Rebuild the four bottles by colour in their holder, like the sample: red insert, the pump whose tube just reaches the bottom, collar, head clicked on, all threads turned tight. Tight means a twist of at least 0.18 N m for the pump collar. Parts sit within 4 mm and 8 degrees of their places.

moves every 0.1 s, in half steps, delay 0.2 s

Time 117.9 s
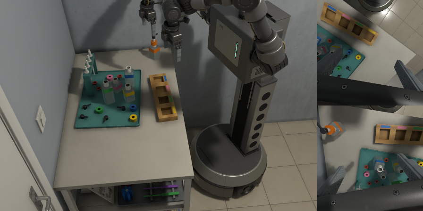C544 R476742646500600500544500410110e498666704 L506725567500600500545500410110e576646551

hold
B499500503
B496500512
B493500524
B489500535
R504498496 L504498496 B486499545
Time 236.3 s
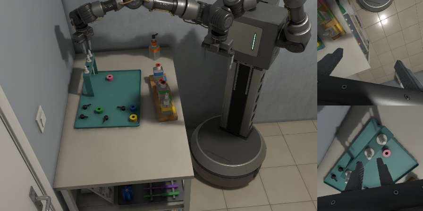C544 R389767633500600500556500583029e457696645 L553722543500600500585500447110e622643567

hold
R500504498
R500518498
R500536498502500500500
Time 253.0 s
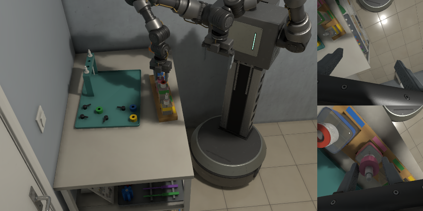C544 R491799606500600500594500465049e463686640 L554722543500600500585500447110e622643567

R500496500500412500500e495506508
R500496502500394500500
R502496502500390500500
R502496502500390502500
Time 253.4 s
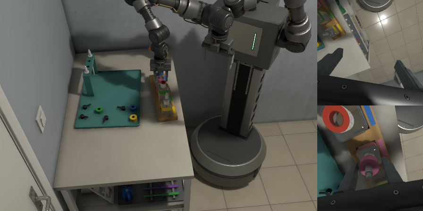C544 R491798606500600500598500519049e462686641 L554722543500600500585500447110e622643567

R500496502500388502500
R500496500500390500500
R500498500500390500500e498506504
R500500500500390500500
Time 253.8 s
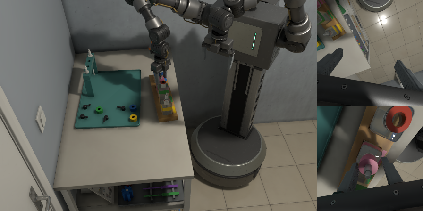C544 R491798607500600500560500580049e462686641 L554722543500600500585500447110e622643567

R500500500500388500500
R500500500500390502500e496506502
R502500500500390502500
R502500500500390500500
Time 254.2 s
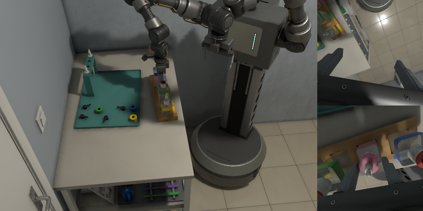C544 R491798607500600500471500596049e461687642 L554722543500600500585500447110e622643567

R500500500500390500500
R500500500500388500500e496506504
R500500500500388500500
R500500500500390502500
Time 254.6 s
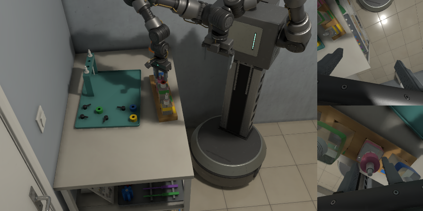C544 R491798607500600500410500543049e461688643 L554722543500600500585500447110e622643567

R500500500500390502500
R500498500500388500500e495508508
R500498500500398500500
R500500500500436500500
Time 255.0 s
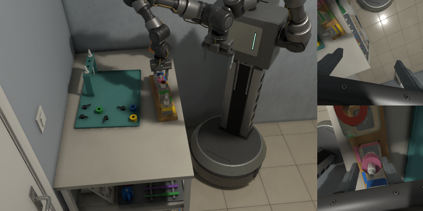C544 R491798607500600500408500462049e460689643 L554722543500600500585500447110e622643567

R500500500500478500500
hold
hold
R502500500500502500484
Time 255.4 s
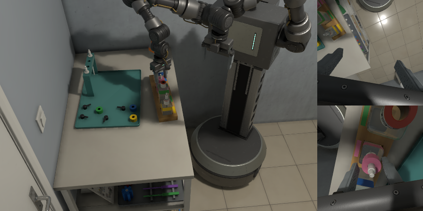C544 R491798607500600500423500437049e460689643 L554722543500600500585500447110e622643567

hold
hold
hold
R500500500500506500500
